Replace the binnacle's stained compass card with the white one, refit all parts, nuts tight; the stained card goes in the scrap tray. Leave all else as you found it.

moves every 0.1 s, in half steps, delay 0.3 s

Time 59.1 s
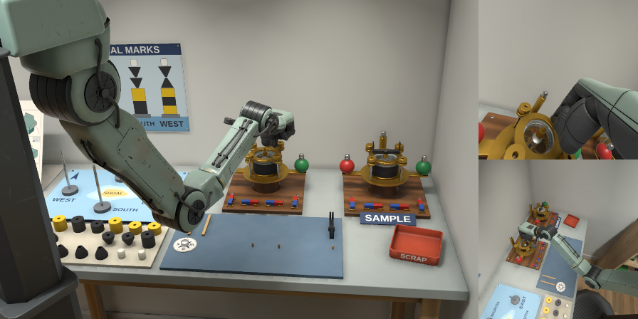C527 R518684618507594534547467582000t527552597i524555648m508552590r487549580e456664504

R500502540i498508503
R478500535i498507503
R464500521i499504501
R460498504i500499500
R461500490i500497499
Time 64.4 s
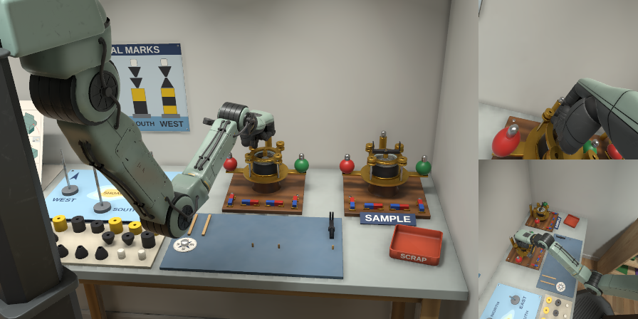C527 R503685622507594534547467582000t528552597i524553648m508552590r487549580e449666504

R460498504
R457500490i500496499
R467502473
R488500459i501494498
R513500460i501495498
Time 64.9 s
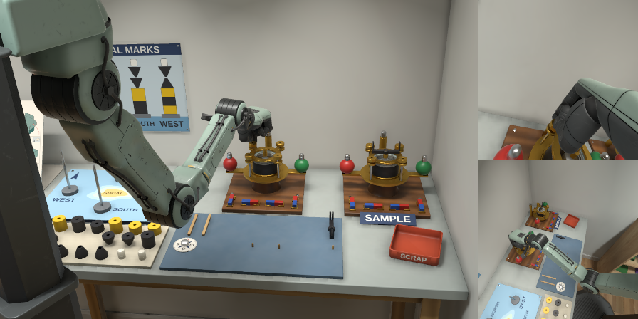C527 R499685629507594534547467582000t528553597i522563651m508552590r487549580e448664508

R535500470i501496499
R548502492
R546500515i500497499
R524498533i499503501
R498500540i499504502
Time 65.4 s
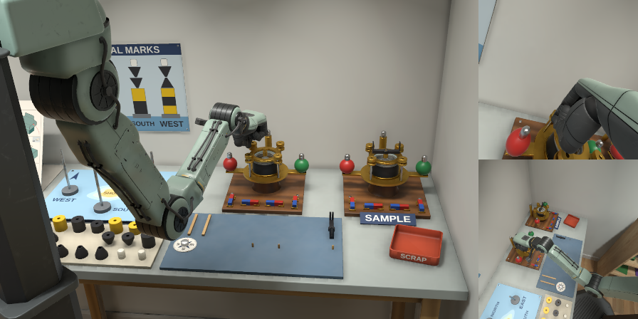C527 R499685621507594534547467582000t528553597i524553647m508552590r487549580e448667503

R479500533i499506502
R463500525i499505502
R452500510i499502501
R450502492
R467500473
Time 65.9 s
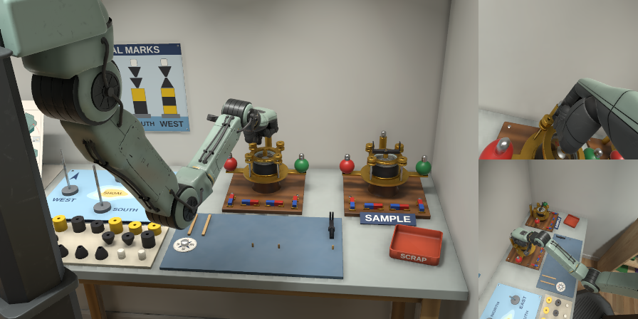C527 R503684628507594534547467582000t528553597i523559649m508552590r487549580e450664509

R491498460i500499500
R514500463i500499500
R537502471i500498499
R552502492i500499500
R552502515
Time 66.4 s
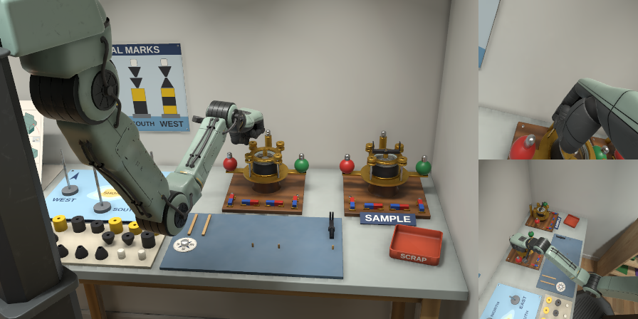C527 R493684625507594534547467582000t528553597i522562650m508552590r487549580e445667504

R529500532i499506502
R497500542i499506502
R477498532
R467498520i499504501
R459498506i499503500
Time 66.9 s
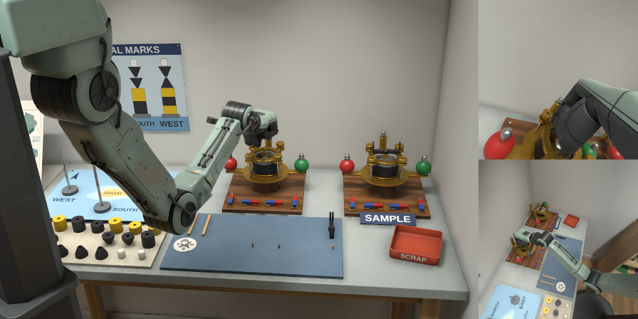C527 R504685625507594533547467582000t528553597i523556648m508552590r487549580e450665507

R458500493i500498499
R469500469i501493498
R490498452i501490498
R526500454i502489497
R557500468i501490497
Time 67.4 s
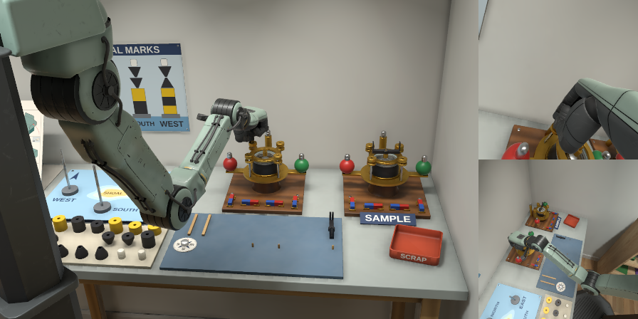C527 R496684628507594534547467582000t528553597i522566651m508552590r487549580e447665507

R544500486i500498499
hold
Ri500502501
Ri499503501
Ri500502501
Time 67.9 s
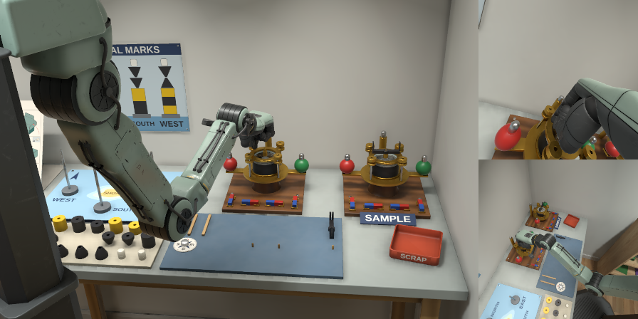C527 R502684619507594534547467582000t528553597i524554648m508552590r487549580e448668502

hold
hold
hold
R500500500
hold
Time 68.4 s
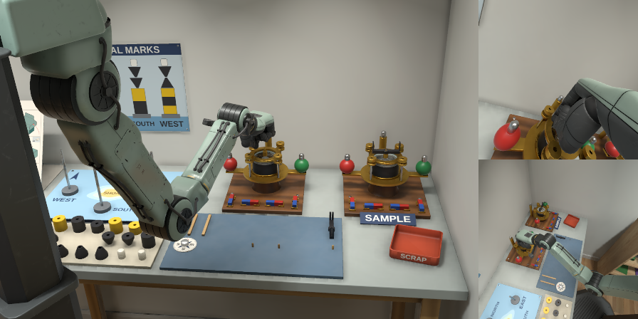C527 R502684619507594534547467582000t528553597i523558649m508552590r487549580e448668502

hold
hold
hold
hold
hold
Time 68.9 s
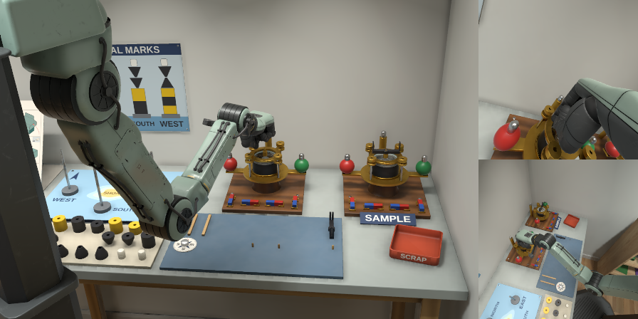C527 R502684619507594534547467582000t528553597i523558649m508552590r487549580e448668502

R511500515
R518500530
R509500538
R492500538
R479498528
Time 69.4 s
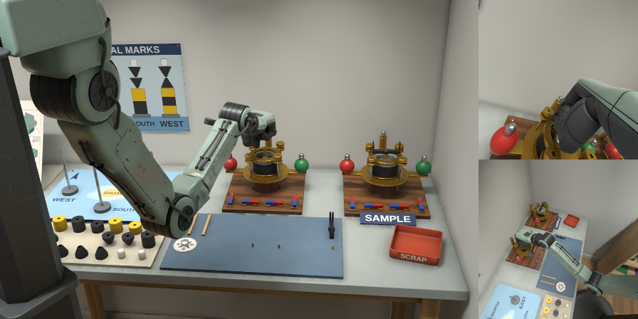C527 R503684622507594534547467582000t528553597i523558649m508552590r487549580e449667503

R468498518i500499500
R460498504
R457500490i500495499
R467502473i500493498
R490500460
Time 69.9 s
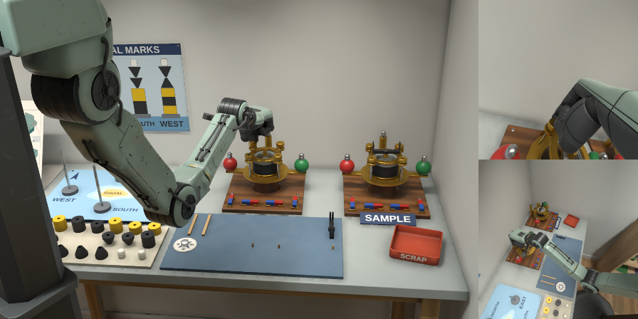C527 R500684629507594534547467582000t528553597i523562650m508552590r487549580e449664509

R512500462i500496499
R531502473i500499499
R544502495
R546500515
R524500533i500501500
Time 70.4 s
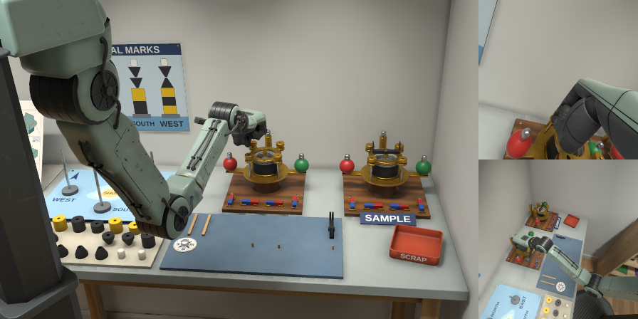C527 R497684622507594534547467582000t528552597i524555648m508552590r487549580e446668503

R500502540i500501501
R494500538
R498498533i499502501
R502478518500498500500
R503462497496496500500i500501500
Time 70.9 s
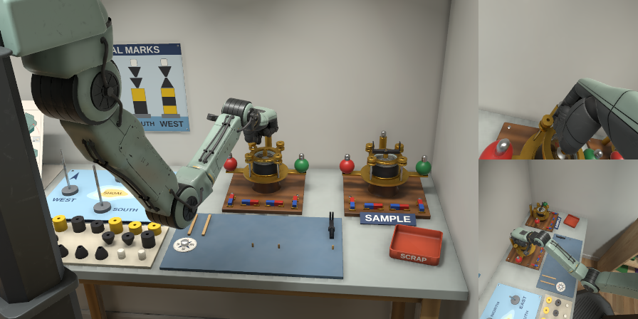C527 R504684629507594533547467582000t528552597i524555648m508552590r487549580e451663509

R506462472489490500500
R506472455480482501500i500501500
R507482447476476502500
R508486445476474502500
R508486445476476502500
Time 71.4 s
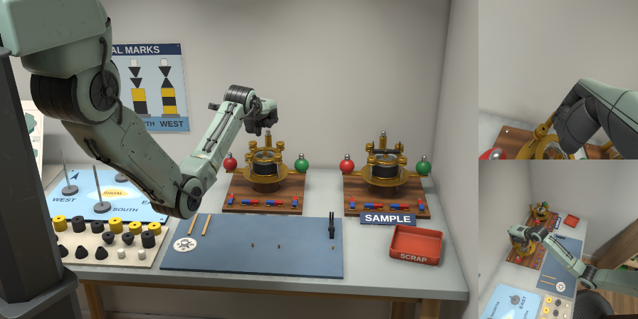C527 R504677627505596528542472586000t528552597i524556648m508552590r487549580e453661512

R508486445474476501500
R506488451476478502500
R503492463482484502500
R503496480489492502500
R502498494
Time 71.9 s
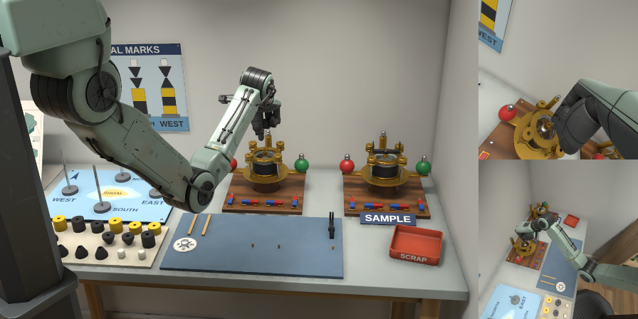C527 R506673610501600505519495598000t528552597i524556648m508552590r487549580e462657514

hold
hold
hold
hold
hold
R498502499
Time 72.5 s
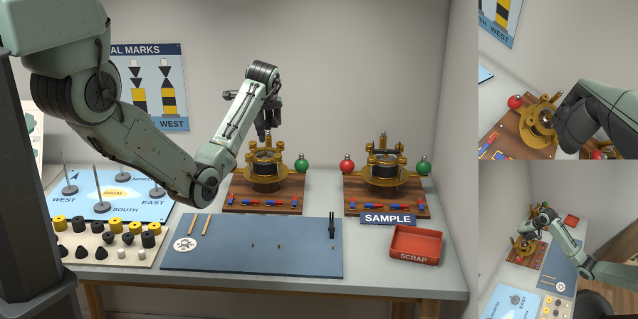C527 R507673607500600500516500599000t528552597i524556648m508552590r487549580e463655515

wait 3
Rt500501502i499506502m500500501
Rt499499521i498520505m500501514
Rt496479545i500543505m499516539
Rt493451548i504553501m499551555
Rt494440528i507542498m501567543
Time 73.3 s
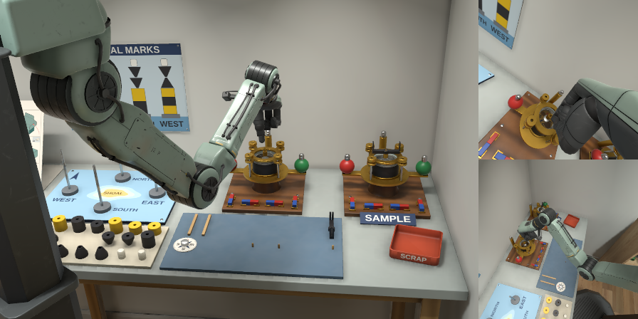C527 R506673607500600500516500599000t527553598i523559649m508552591r487549580e463656514

Rt496455506i504524497m502547518
Rt499480498i505515496m501521501
Rt500493498m500512499
Rt500497499m500509500
R498500499t500505501i501498500m500496500
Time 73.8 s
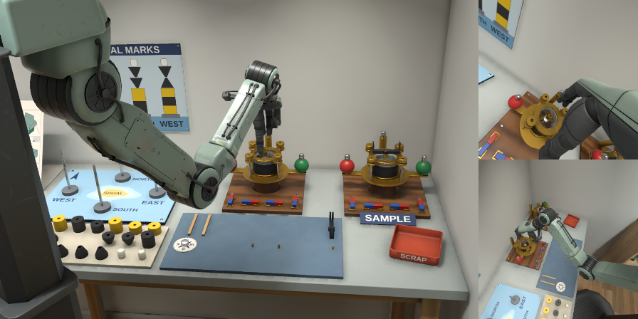C527 R506673607500600500516500599109t520490648i528619651m508617650r487549580e463656515

R485502499t500509501i500493501m500488500
R472506496t500512501i500490501m500488500
R465508496t500511500i500490500m500491500
R465508496t499511500i500490500m500491500
R470510495500498500500t499511500i500490500m500490500
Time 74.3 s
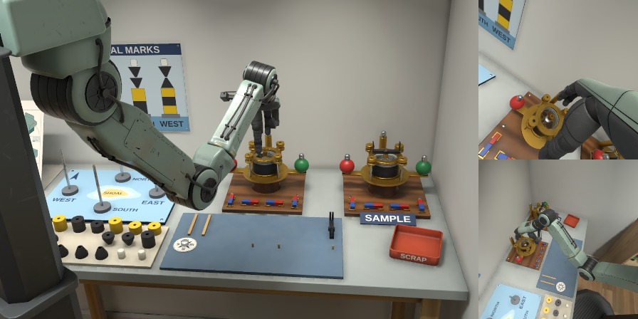C527 R504673607500600500516500599103t520495649i531619650m508615650r487549580e462656514

R474512496t500511500i500489500m500489500
R484518498t500511500i500489500m500489500
R494520500t500510500i500489500m500489500
R498522499t500510500i500490500m500489500
R498522499t500509500i500489500m500490500
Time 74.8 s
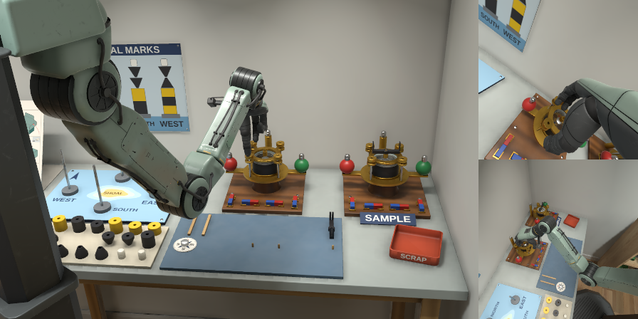C527 R496677606500600500515500599065t519514649i531600650m508597650r487549580e456661511

R500524500t500508500i500494500m500495500
R500522500t500502500i500494500m500497500
R501512498t500503500
R500504500t501503499i500496499m500497499
R500500500t501515497i499492498m500492498r500500497
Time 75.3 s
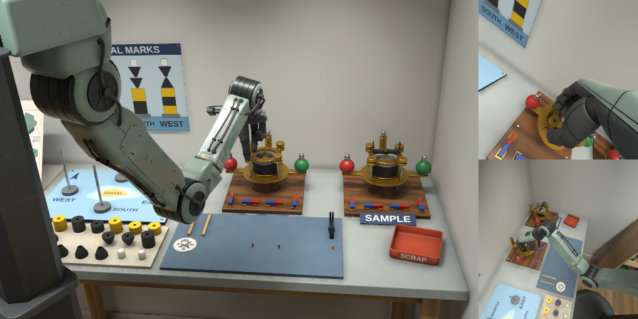C527 R495683606500600500515500599041t519526649i531587650m508585650r487549580e455662509

Rt500501500i500499500m501500500r500499500
Rt500503500i500498500m500499500r500500498
Rt499496501i500501501m500500501r500500502
Rt500502501i500497501m500496501
Ri500496501
